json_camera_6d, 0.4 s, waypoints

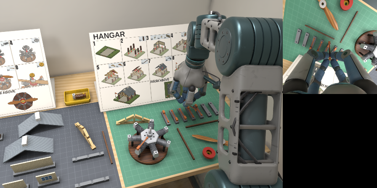R 158 20 841, -4 72 69, -100 -6 1, 12, tips 0 -16 158, 15 0 158, 0 15 157, -14 0 158. Base. Camera 688, 5 -73 -68
{"arm": {"position": [0.158, 0.020, 0.841], "rotation": [-0.048, 0.688, -0.724, -0.998, -0.064, 0.005], "gripper": 0.012, "thumb": [0.000, -0.016, 0.158], "index": [0.015, 0.000, 0.158], "middle": [0.000, 0.015, 0.157], "ring": [-0.014, 0.000, 0.158]}, "base": [0.000, 0.000, 0.000]}

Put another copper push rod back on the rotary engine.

{"arm": {"position": [0.062, 0.035, 0.764], "rotation": [0.379, 0.644, -0.665, -0.924, 0.223, -0.310], "gripper": 0.000, "thumb": [0.000, -0.013, 0.156], "index": [0.010, 0.000, 0.155], "middle": [0.000, 0.010, 0.155], "ring": [-0.009, 0.000, 0.156]}, "base": [0.000, 0.000, 0.000]}
